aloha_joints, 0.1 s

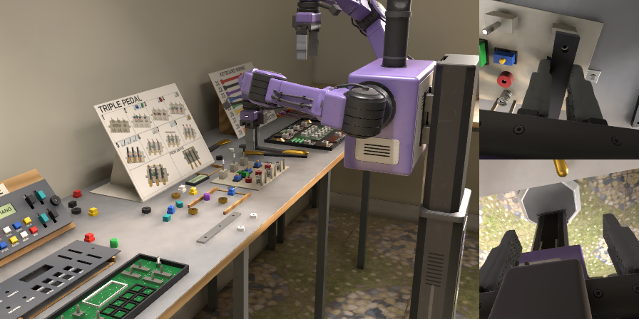R joints 141 44 86 110 87 134 -158, 334 -131 386, 0 0 -100, 0 -100 0, 94. L joints 96 -13 77 53 -47 -99 -86, 516 -134 77, 0 0 -100, -1 -100 0, 21. Torso joints 689. Base. Camera -233 1546 597, 41 -86 -30, -90 -43 0
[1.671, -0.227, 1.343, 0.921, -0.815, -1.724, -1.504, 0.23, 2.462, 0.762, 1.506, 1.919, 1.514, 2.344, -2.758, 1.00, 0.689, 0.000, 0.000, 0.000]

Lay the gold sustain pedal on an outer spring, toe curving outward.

[1.659, -0.230, 1.340, 0.910, -0.817, -1.716, -1.515, 0.00, 2.463, 0.763, 1.506, 1.919, 1.514, 2.344, -2.757, 1.00, 0.689, 0.000, 0.000, 0.000]
